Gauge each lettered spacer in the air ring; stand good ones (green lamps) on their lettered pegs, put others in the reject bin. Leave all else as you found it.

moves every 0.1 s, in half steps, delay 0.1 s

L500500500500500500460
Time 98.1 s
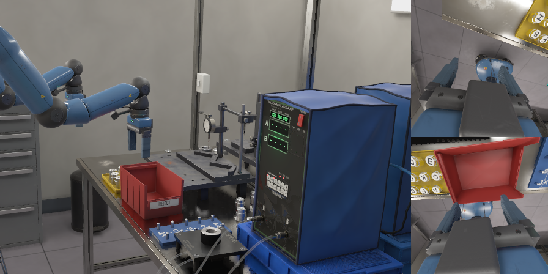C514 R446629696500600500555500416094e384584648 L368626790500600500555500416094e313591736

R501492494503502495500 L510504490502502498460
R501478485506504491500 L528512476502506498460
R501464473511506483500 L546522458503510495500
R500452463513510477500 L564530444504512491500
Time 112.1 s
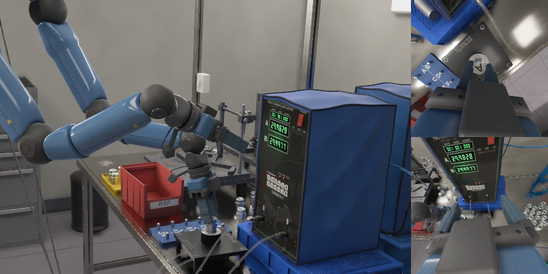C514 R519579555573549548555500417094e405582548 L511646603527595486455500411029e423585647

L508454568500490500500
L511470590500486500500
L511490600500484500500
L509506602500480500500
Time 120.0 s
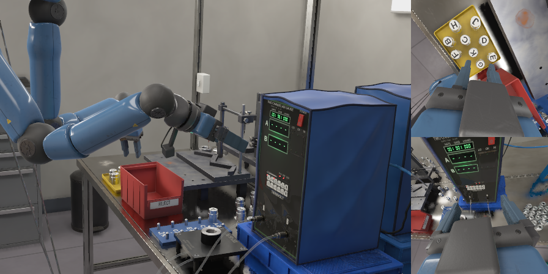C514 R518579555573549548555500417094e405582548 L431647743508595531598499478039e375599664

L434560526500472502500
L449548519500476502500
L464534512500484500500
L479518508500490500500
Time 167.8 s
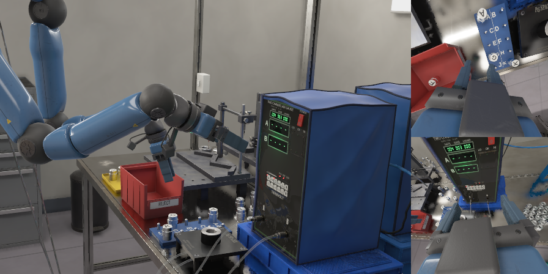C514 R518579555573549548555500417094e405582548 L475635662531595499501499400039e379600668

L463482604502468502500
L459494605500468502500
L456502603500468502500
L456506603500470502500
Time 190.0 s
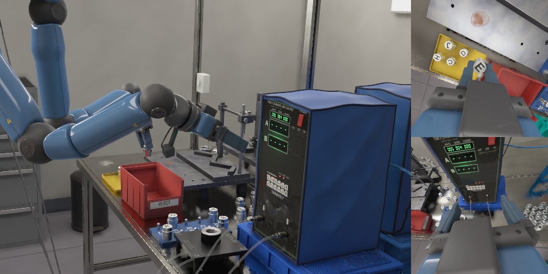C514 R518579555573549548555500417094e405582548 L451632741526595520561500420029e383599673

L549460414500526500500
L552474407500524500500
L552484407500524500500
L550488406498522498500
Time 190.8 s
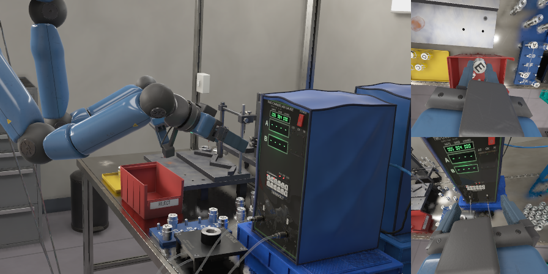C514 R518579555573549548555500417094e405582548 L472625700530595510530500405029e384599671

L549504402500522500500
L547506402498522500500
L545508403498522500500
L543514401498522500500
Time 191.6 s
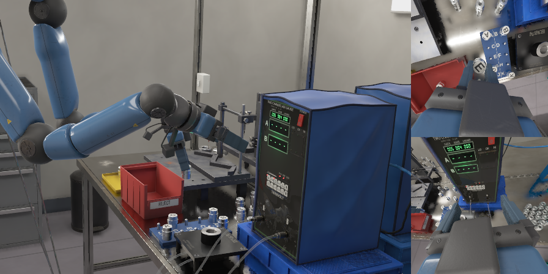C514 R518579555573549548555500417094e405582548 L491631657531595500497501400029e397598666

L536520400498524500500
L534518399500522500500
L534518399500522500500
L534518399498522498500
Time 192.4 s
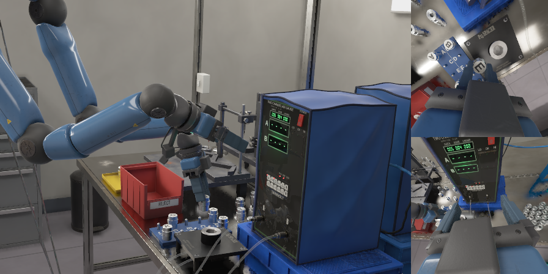C514 R518579555573549548555500417094e405582548 L506641614528595490464500407029e416590652

L520524441498516498500
L515522454500512500500
L509516465500508500500
L508510478500506498500
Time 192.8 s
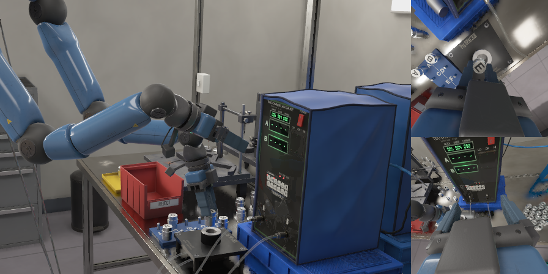C514 R518579555573549548555500417094e405582548 L509646603527595487456500410029e422586647

L504504489
L501500496
hold
hold
hold
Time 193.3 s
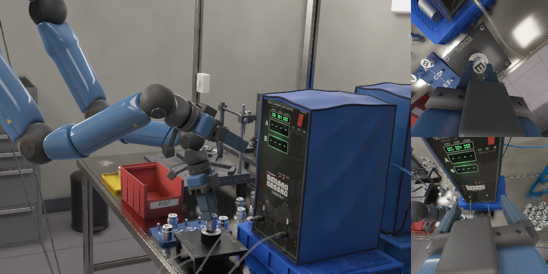C514 R518579555573549548555500417094e405582548 L510647602527595486455500411029e423585646

L498500500
L498504500
L500508500
L500508502
L500506502
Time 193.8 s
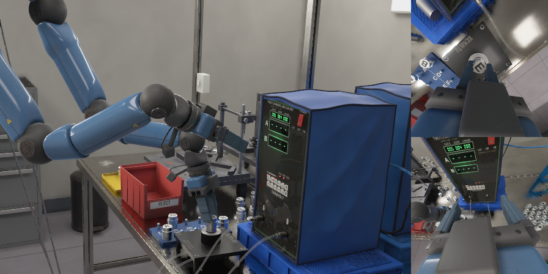C514 R518579555573549548555500417094e405582548 L510649602527595486455500411029e423585646

L498506500
L498508500
L498510500
L500510500
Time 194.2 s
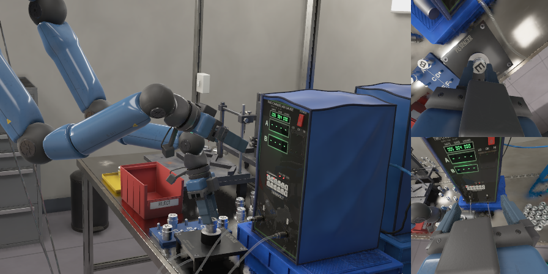C514 R518579555573549548555500417094e405582548 L510651602528595486455500411029e423585646

L500508500
L500506500
L500506500
L500506500
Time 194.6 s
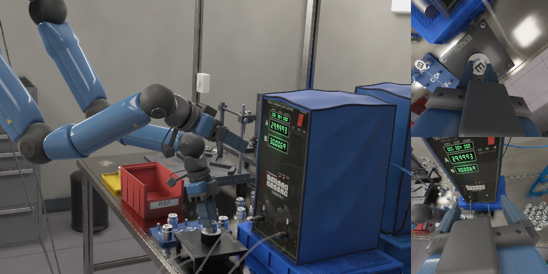C514 R518579555573549548555500417094e405582548 L510653602527595486455500411029e423584646

hold
hold
hold
hold
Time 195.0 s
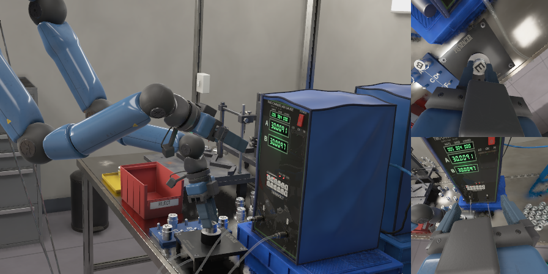C514 R518579555573549548555500417094e405582548 L510653602527595486455500411029e423584646

hold
hold
hold
hold
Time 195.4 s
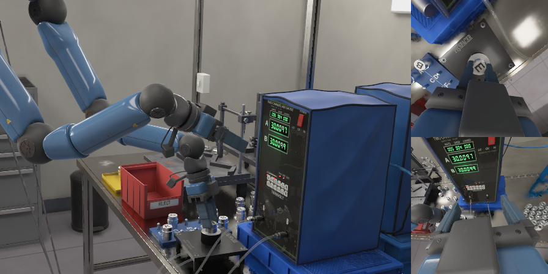C514 R518579555573549548555500417094e405582548 L510653602527595486455500411029e423584646

hold
hold
hold
L500482500
L499460504
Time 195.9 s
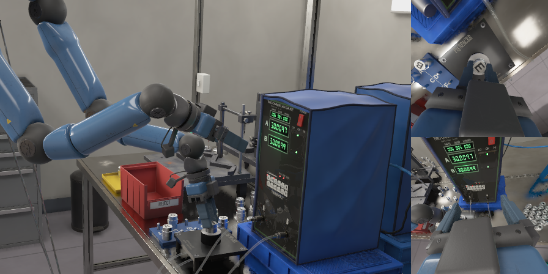C514 R518579555573549548555500417094e405582548 L510652602527595486455500411029e423585646

L492444520500498500500
L484444542500496500500
L474458569500492498500
L464480593500488498500
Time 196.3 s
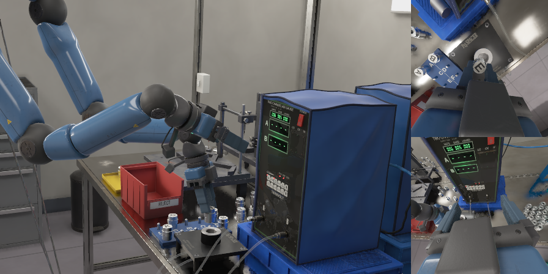C514 R518579555573549548555500417094e405582548 L506641610528595487458500409029e417589651

L460506600500486500500
L461524598500484500500
L461540594500482500500
L461548586500480500500
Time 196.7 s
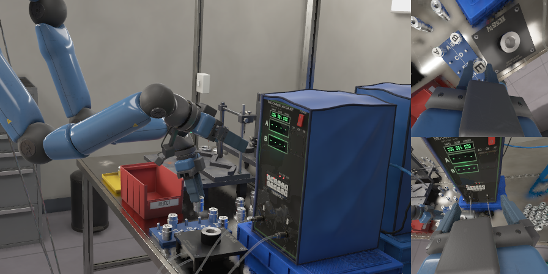C514 R518579555573549548555500417094e405582548 L498646632529595490469499405029e404596661

L466548573502482500500
L472544559502486500500
L478534543500490500500
L484524530500492502500
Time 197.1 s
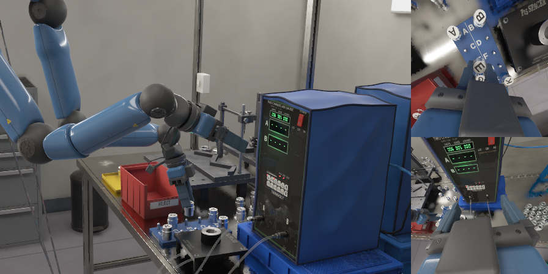C514 R518579555573549548555500417094e405582548 L492656645530595493479500402029e395598665

L490512519
L495504507500498500500
hold
hold
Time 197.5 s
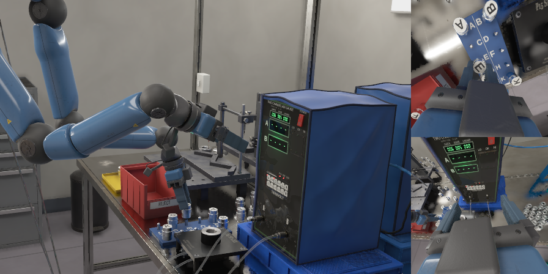C514 R518579555573549548555500417094e405582548 L490658648530595494482500402029e394598666

hold
L500500500
L500504500
L500506500
L500508500
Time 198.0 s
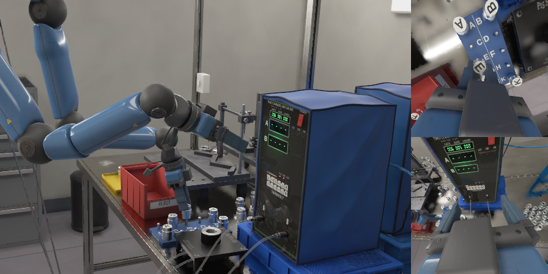C514 R518579555573549548555500417094e405582548 L490659648530595494482500402029e394598666

L500508500
L498508500
L498508500
L498508500
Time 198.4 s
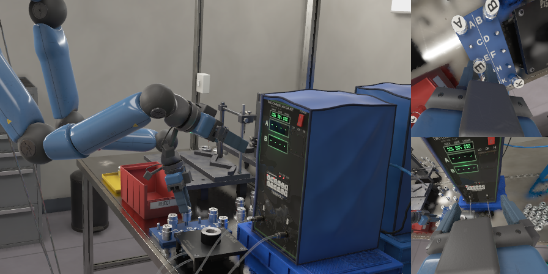C514 R518579555573549548555500417094e405582548 L490662648530595494482500402029e394598666

L498508500
L498508500
L498508500
L498508500
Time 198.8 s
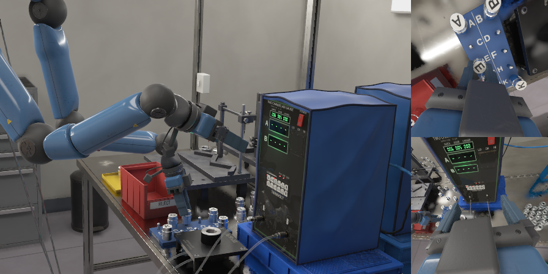C514 R518579555573549548555500417094e405582548 L490664648530595494482500402029e395598666

L498508500
L498508500
L498506500
hold
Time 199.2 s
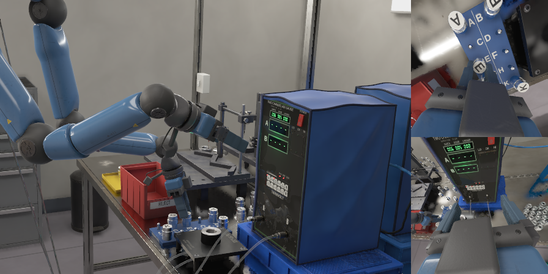C514 R518579555573549548555500417094e405582548 L490665648530595494482500402029e395598665

hold
hold
L498502500500500502510
L498500500
L498500500500500500500
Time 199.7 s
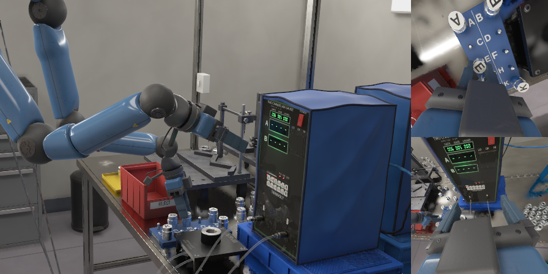C514 R518579555573549548555500417094e405582548 L490665648530595494482500402034e395598665

L498498500
hold
L500494500
L500480500
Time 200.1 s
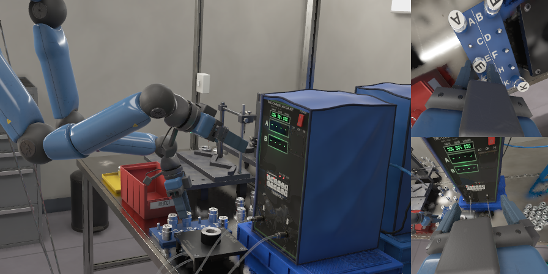C514 R518579555573549548555500417094e405582548 L490665648530595494482500402039e395598666

L498464500
L498448509500496500500
L496436519500490500500
L489426535500482498500
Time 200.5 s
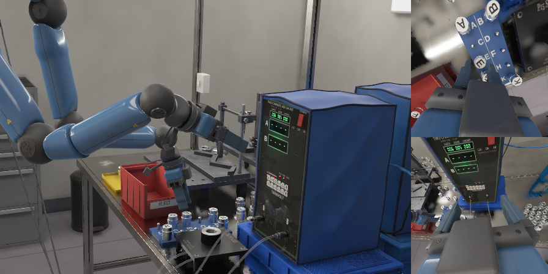C514 R518579555573549548555500417094e405582548 L490654650530595495485500401039e393598666

L484418550500476498500
L479422566500472498500
L473432575502468500500
L467448585502466500500
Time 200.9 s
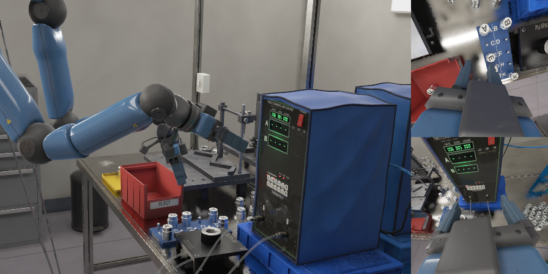C514 R518579555573549548555500417094e405582548 L485637663532595502506500400039e388599668

L464462591500466500500
L459478597500466500500
L455490597502466500500
L451500596502466502500
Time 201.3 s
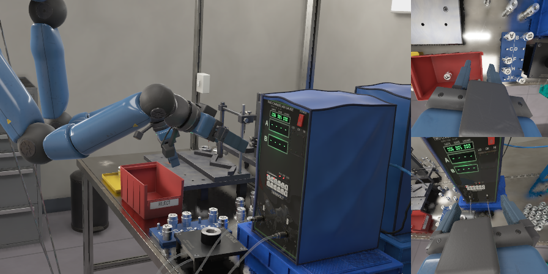C514 R518579555573549548555500417094e405582548 L476631684531595510531499405039e382600669

L451506596500468502500
L451506596500468500500
L449506597502468500500
L446504595502468500500
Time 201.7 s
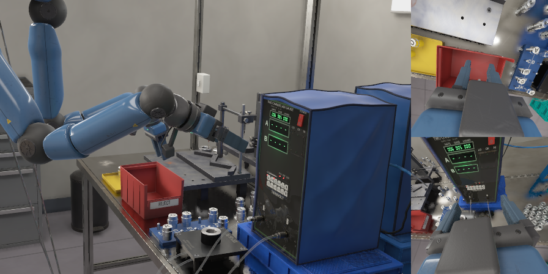C514 R518579555573549548555500417094e405582548 L465632705528595517553499415039e377600668

L444502594502468502500
L442504592502466502500
L441508590500466500500
L441518588500466500500
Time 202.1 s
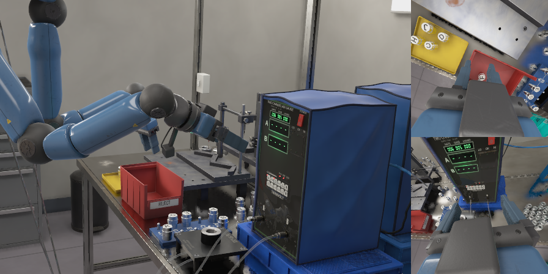C514 R518579555573549548555500417094e405582548 L453633725523595523572499431039e377600667

L440528586500466502500
L442542582500466502500
L442552576500466502500
L445560569500468502500
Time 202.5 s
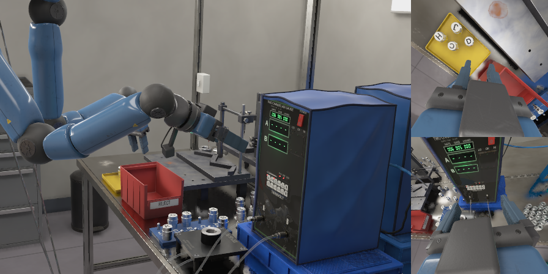C514 R518579555573549548555500417094e405582548 L440642743516595527588499452039e378600668

L448564564500468502500
L452560555500472502500
L458552546502476500500
L469540535502482500500
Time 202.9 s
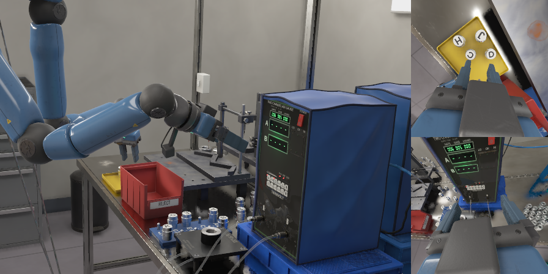C514 R518579555573549548555500417094e405582548 L430655755509595529596500471039e380600671

L478528523500488502500
L488516513
L497506505500496500500
hold
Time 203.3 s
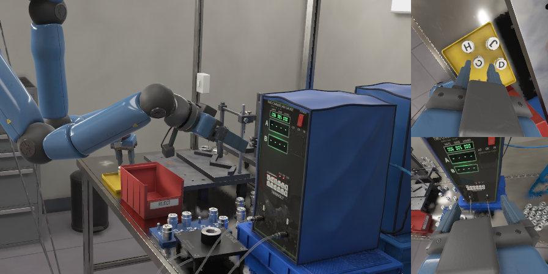C514 R518579555573549548555500417094e405582548 L427659758507595530597500477039e381599673

L500500500
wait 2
L498514502
L498528502
L500532502
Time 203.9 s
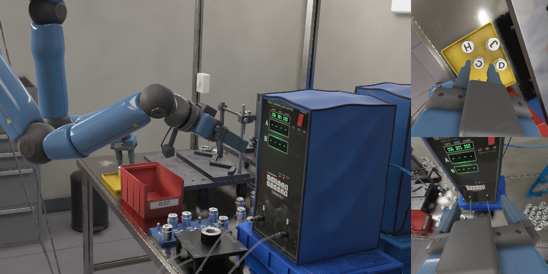C514 R518579555573549548555500417094e405582548 L427661759507595530597500478039e381599673

L500530502
L500522502
L500514500
hold
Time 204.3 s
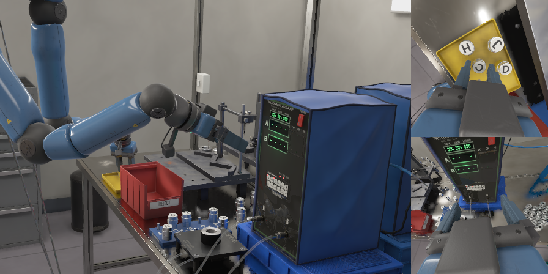C514 R518579555573549548555500417094e405582548 L427667759507595530597500478039e382599674

L500502498
L498500498500500500461
L498500500
hold
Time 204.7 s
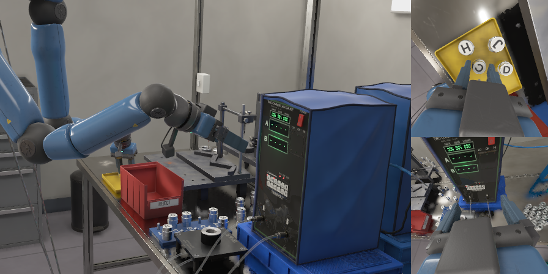C514 R518579555573549548555500417094e405582548 L427667759507595530597500478039e382599674

hold
hold
hold
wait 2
L500484500
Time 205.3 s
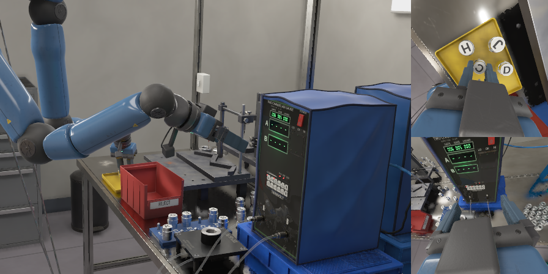C514 R518579555573549548555500417094e405582548 L427667759507595530597500478029e382599674

L500466500
L500446500
L503432495500502500500
L516422480502510500500
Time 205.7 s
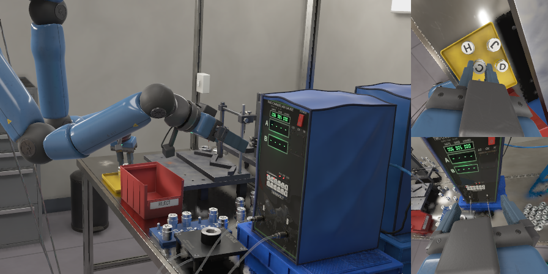C514 R518579555573549548555500417094e405582548 L427657759507595530597500477029e381599673

L533420462502518500500
L546424445500522500500
L554430436500526500500
L558436428502530500500
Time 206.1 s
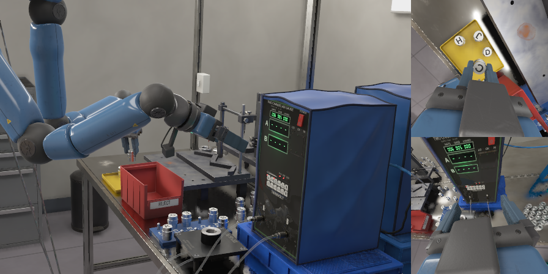C514 R518579555573549548555500417094e405582548 L436640748512595529592500462029e379600670

L560440424500532498500
L561446422500532498500
L562452417500532498500
L561460413500534500500
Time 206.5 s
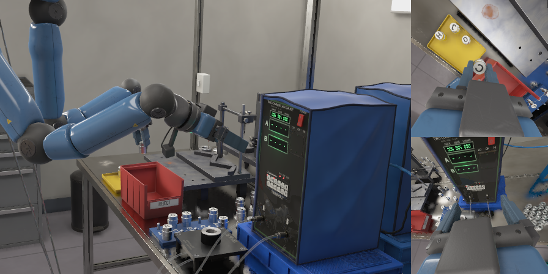C514 R518579555573549548555500417094e405582548 L449628730519595526581500441029e379600669

L563468409500534500500
L562478405498532498500
L559488402498532498500
L557496402498532500500
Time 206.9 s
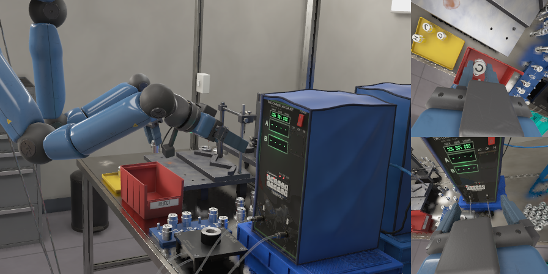C514 R518579555573549548555500417094e405582548 L462623710525595521564500423029e380600669

L557504400498532500500
L554508399498532500500
L552512399498532500500
L552512399500532500500
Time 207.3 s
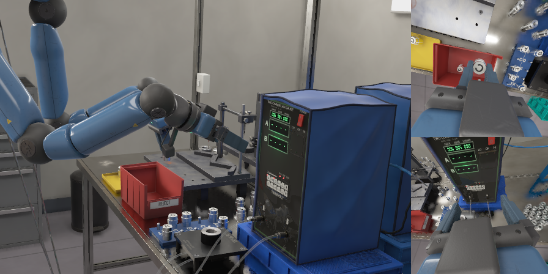C514 R518579555573549548555500417094e405582548 L474625688528595514544500410029e384599669

L552512397500532500500
L550512396498532498500
L548512396498532498500
L546512396498532500500
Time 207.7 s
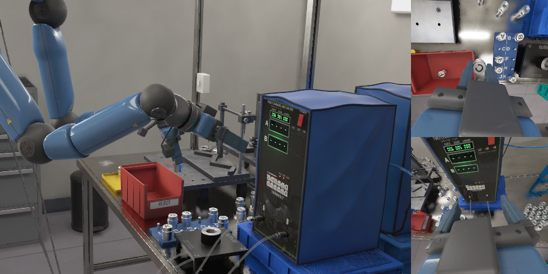C514 R518579555573549548555500417094e405582548 L485628665530595507521500402029e392599667

L545514394498534500500
L545516394500534500500
L543518395500532498500
L541520395498530498500
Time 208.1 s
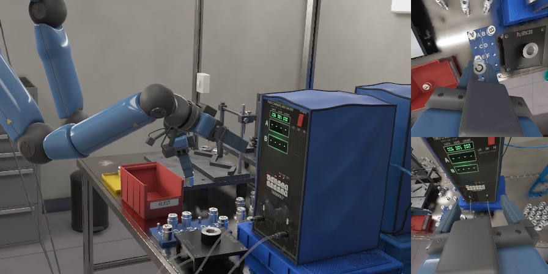C514 R518579555573549548555500417094e405582548 L495632643531595499497500400029e402596662

L541522395498530500500
L539524396500532500500
L538528398500532500500
L534532407500528498500
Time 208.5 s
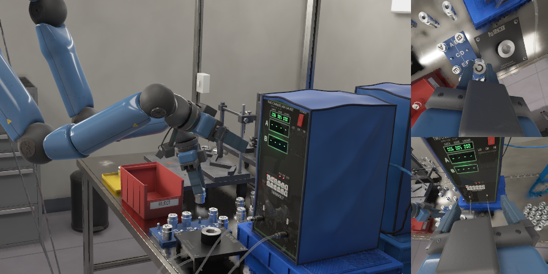C514 R518579555573549548555500417094e405582548 L503638620529595493474500403029e413592655

L530532418498526498500
L524528431498522500500
L519524447500518500500
L512518461500514498500
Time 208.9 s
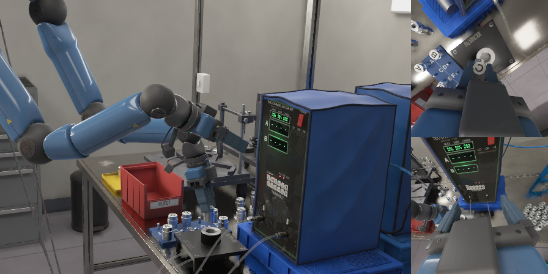C514 R518579555573549548555500417094e405582548 L509645605527595488458500409029e421586648

L509512474500508498500
L505504487500504500500
L501500496
hold
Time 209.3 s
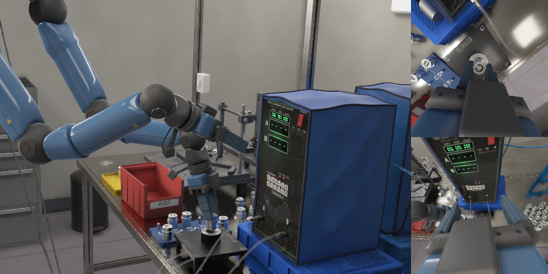C514 R518579555573549548555500417094e405582548 L510647601527595487454500411029e423584646

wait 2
L498502500
L500508500
L500510500
L500506500
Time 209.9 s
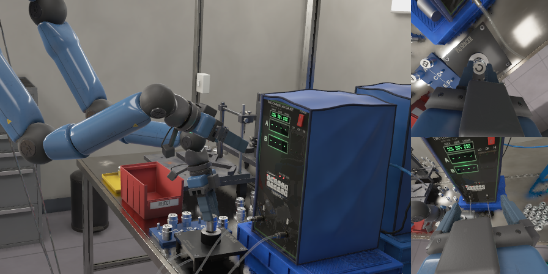C514 R518579555573549548555500417094e405582548 L510648601527595487455500411029e424584645

L498506500
L498508500
L498508500
L500508498
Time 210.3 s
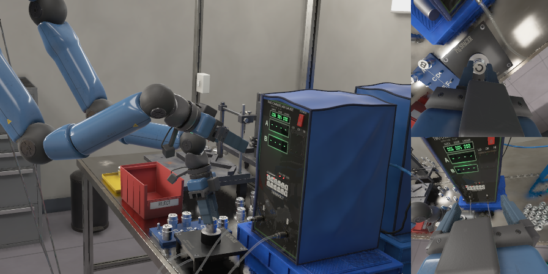C514 R518579555573549548555500417094e405582548 L510651601527595486455500411029e424584645

L500508500
L498506500
L498508500
L498508500
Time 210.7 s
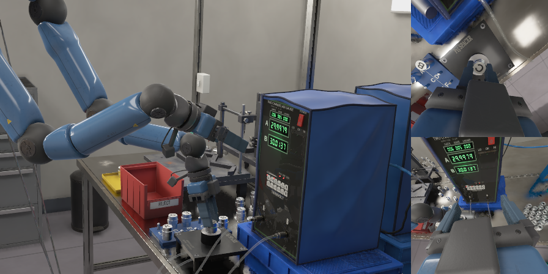C514 R518579555573549548555500417094e405582548 L510653601527595486455500411029e424584645

hold
hold
hold
hold
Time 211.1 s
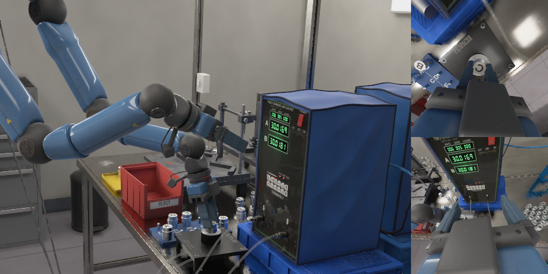C514 R518579555573549548555500417094e405582548 L510653601527595486455500411029e424584645

hold
hold
hold
hold
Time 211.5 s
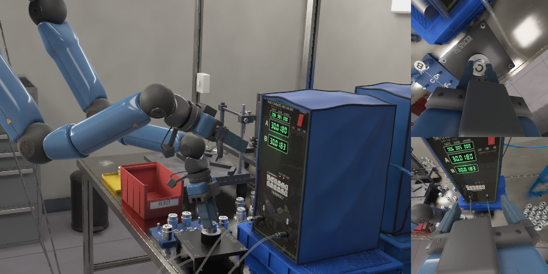C514 R518579555573549548555500417094e405582548 L510653601527595486455500411029e424584645

hold
hold
hold
L498482500
